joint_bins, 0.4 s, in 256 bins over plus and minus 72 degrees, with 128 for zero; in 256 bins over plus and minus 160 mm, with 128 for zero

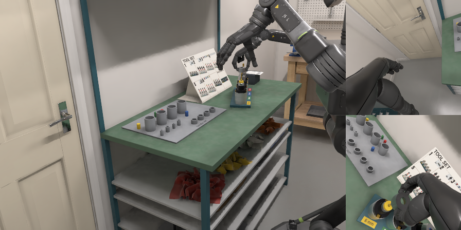R joints 123 93 -108 109 -97 67 -163, 412 -468 228, 0 0 -100, 100 2 0, 35, tips 15 20 124, 24 69 125, 7 70 125, -10 43 56, -22 41 51. L joints 125 60 -79 111 86 -105 61, 405 290 423, 0 0 -100, -97 -25 0, 96, tips 15 12 123, 21 -106 124, 4 -106 125, -13 -107 122, -28 -104 102. Torso joints 337. Base. Camera 362 1362 668, 23 -90 -37, -97 -23 -5

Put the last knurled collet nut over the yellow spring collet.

128 128 128 128 128 127 128 52 128 128 128 128 128 128 128 128 128 128 128 128 128 128 128 128 128 128 128 128 128 128 255 128 128 128 128 128 128 128 128 128 128 128 128 128 128 128 128 128 128 128
